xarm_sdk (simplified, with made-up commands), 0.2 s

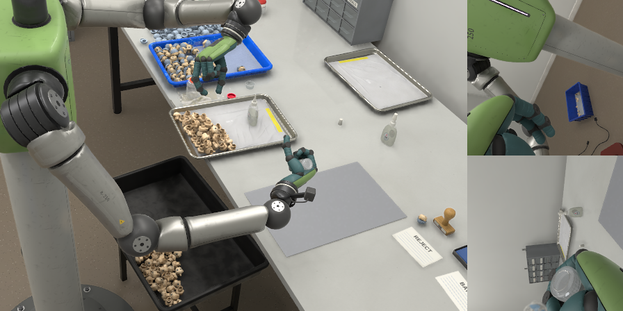R 674 -113 264, 5 86 52, 87 21 -44, 12, tips 10 5 124, 19 31 82, 5 33 72, -10 41 59, -22 41 54. L 461 23 350, 0 -50 -87, 98 16 -9, 26, tips 15 -27 125, 24 -67 125, 6 -68 126, -10 -40 66, -21 -40 60. Camera 161 -1213 1233, 22 72 -65, 97 -22 8
right.set_servo_cartesian([674.0, -112.9, 264.4, -40.5, -47.3, -44.3])
right.set_gripper_position(103)
right.move_thumb(10.1, 5.0, 123.6)
right.move_index(19.1, 30.6, 82.2)
right.move_middle(5.5, 32.7, 71.8)
right.move_ring(-10.4, 41.5, 59.2)
right.move_little(-21.7, 40.7, 54.0)
left.set_servo_cartesian([461.5, 22.9, 349.9, -174.1, 29.2, 102.0])
left.set_gripper_position(230)
left.move_thumb(15.5, -26.5, 124.5)
left.move_index(24.0, -67.4, 125.2)
left.move_middle(6.1, -67.5, 125.7)
left.move_ring(-9.6, -40.0, 65.8)
left.move_little(-21.1, -39.5, 59.6)

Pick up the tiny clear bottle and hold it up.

right.set_servo_cartesian([675.5, -112.9, 262.5, -42.6, -57.2, -49.7])
right.set_gripper_position(100)
right.move_thumb(10.0, 5.2, 123.6)
right.move_index(19.1, 30.3, 80.5)
right.move_middle(5.5, 33.2, 70.3)
right.move_ring(-10.6, 41.5, 59.1)
right.move_little(-21.2, 40.4, 54.2)
left.set_servo_cartesian([461.5, 22.8, 349.9, -174.2, 29.2, 102.0])
left.set_gripper_position(228)
left.move_thumb(15.5, -26.7, 124.5)
left.move_index(23.9, -67.1, 125.6)
left.move_middle(6.0, -67.6, 125.7)
left.move_ring(-9.7, -39.9, 65.7)
left.move_little(-20.9, -39.6, 59.7)
